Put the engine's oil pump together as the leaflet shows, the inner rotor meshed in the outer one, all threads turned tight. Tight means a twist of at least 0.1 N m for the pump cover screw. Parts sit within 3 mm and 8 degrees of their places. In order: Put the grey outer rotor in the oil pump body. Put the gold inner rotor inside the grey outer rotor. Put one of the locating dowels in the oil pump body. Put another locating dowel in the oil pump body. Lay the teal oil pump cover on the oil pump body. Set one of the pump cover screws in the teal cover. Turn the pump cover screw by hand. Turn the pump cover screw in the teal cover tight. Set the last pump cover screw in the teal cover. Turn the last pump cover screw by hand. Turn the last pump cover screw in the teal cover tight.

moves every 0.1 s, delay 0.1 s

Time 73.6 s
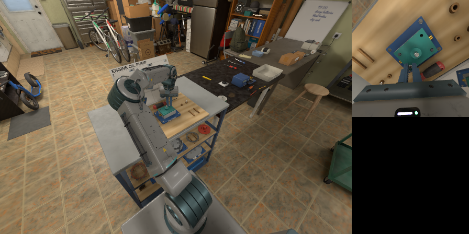C545 R490647423500600500400500506019e456569343

hold
R500501500499496500500
R500501500500476500500
R501500500500453500500e508490499
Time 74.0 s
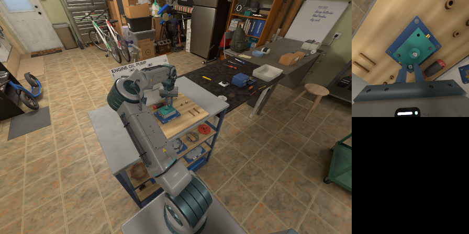C545 R490647423500600499400500493019e457568343

R501499499500443500500
R500500500500442501500
R500500500500441501500
R500499500500441500500e512489499
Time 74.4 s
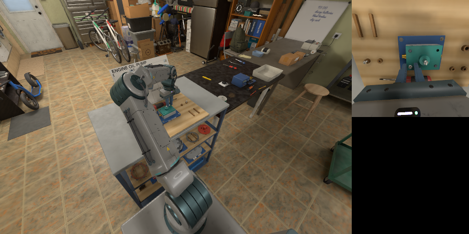C545 R490647423500600499441499420019e463562343

R500499500500442500500
R500500500500442500500
R501500500500441501500
R500500500500441501500
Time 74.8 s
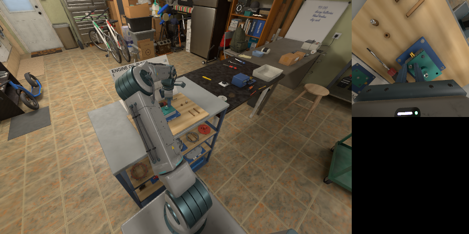C545 R490647423501600499524498403019e469557343

R500499500500442500500
R500499500500442500500e513492499
R500500499500442500500
R500500500500442500500
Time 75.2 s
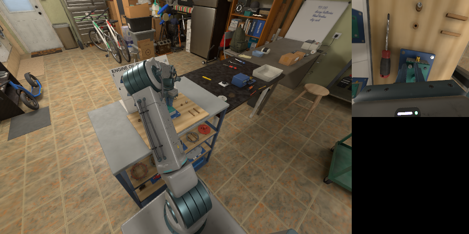C545 R490647423501600499590498456019e476553342

R500499500500441500500
R500499501500441500500
R500500500500442500500
R500500500500442500500
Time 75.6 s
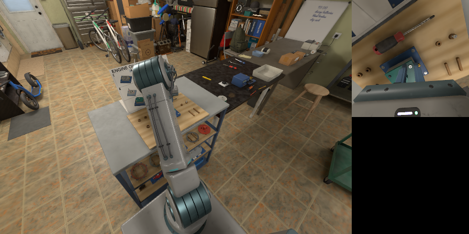C545 R490647423501600500591499541019e483550342

R500500500500442500500
R500500500500442500500e514497501
R500499500500441500500
R500499500500441500500
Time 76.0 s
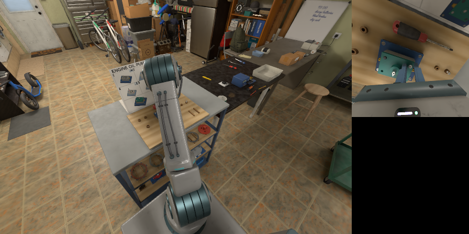C545 R490647423500600500526500597019e490548343

R501500500500442500500
R500500500499442499500
R500500500499441499500
R500500500500445500500
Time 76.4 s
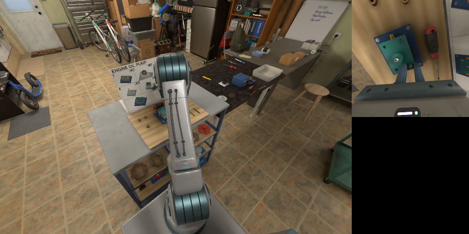C545 R490647423501600499442501582019e498548344

R500500500500462500500
R500500500500481500500
R499500500500493500500
hold
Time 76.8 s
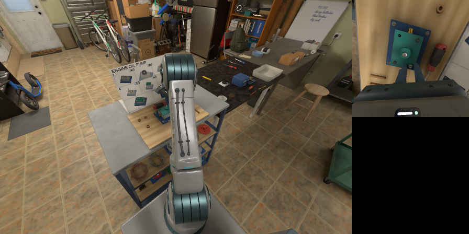C545 R490647423500600500416500555019e501548344

hold
hold
R500500500500501500481
hold
hold
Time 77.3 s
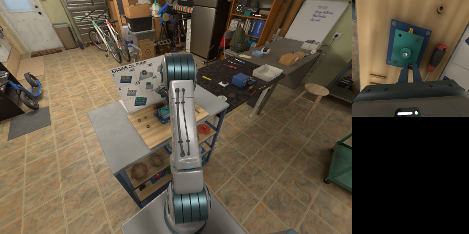C545 R490647423500600500417500555009e501548344

hold
R500500499500513500500
R500500499500536500500
R500500500500553500500e483500498
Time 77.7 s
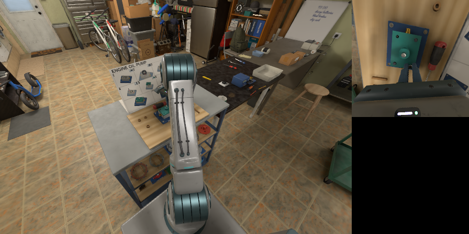C545 R490647423500600500433500574009e499548344

R500500500500559500500
R500500500500559500500
R500500500500559500500
R501500500501559500500
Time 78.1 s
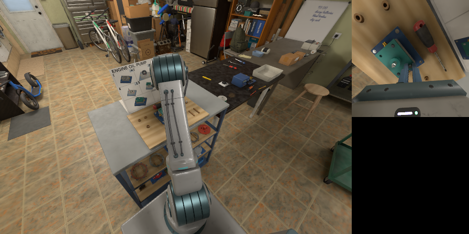C545 R490647423500600500515500599009e492548343

R501500500501559500500e481503498
R501500499500559500500
R500500499500559500500
R500500499500559500500
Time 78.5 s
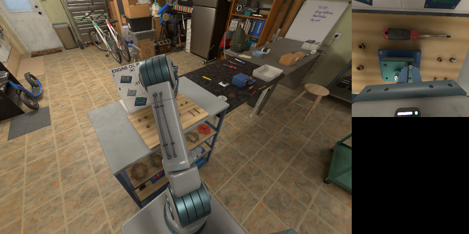C545 R490647423501600500586499551009e484550342

R500500499499559500500
R500500499499559500500
R500500499500559500500e480509500
R500500499500560500500
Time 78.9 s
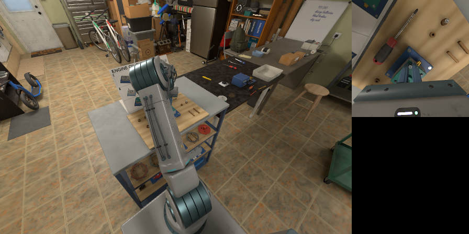C545 R490647423501600499594499466009e476553342

R500500499500560500500
R500500499500559500500
R501500499499559499500
R501500499499559500500
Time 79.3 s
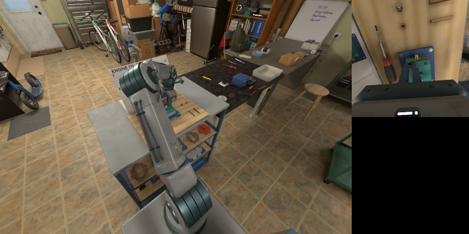C545 R490647423501600499532499405009e470557342

R500500499500559500500e483513501
R500500499500559499500
R500500499499559499500
R500500499499559500500
